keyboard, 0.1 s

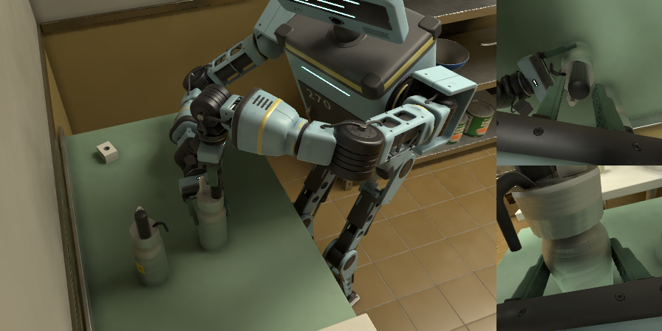R -92 991 824, 34 22 -91, -94 0 -35, 75. L -74 831 818, 0 100 1, -19 1 -98, 37. Base. Camera 1096, 0 70 72, 100 0 0

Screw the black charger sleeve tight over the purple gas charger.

R> x12 L> w1 q9 x24
